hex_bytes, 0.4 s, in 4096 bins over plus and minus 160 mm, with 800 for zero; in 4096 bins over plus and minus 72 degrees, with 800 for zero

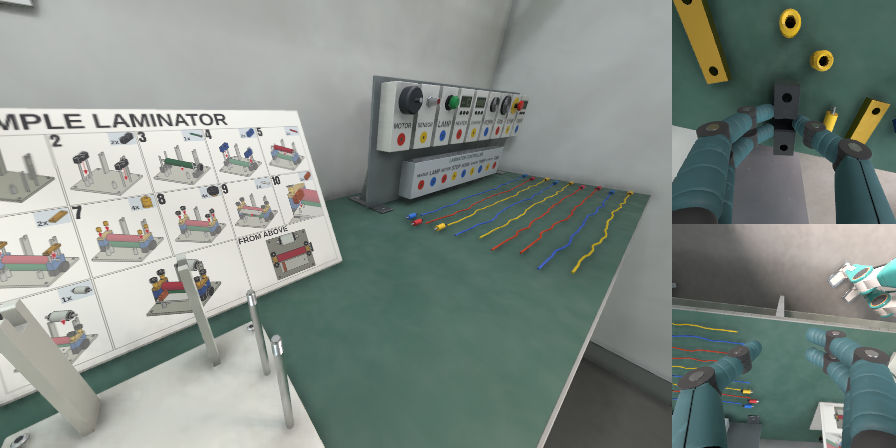R 380 34 184, -1 100 2, -70 0 -71, 45, tips 0 -32 146, 12 30 146, -12 30 146. L -660 230 93, -1 100 0, 74 1 -67, 17, tips 0 17 146, 12 -17 147, -12 -17 147. Base. Head 0 26. Camera 267, 0 44 90, 100 0 0

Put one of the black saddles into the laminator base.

800800800800800800A3C80080080080080080080080080084183769A7FE7FF7E4FFF80077F7C78008717DD8008677D9800800800800800
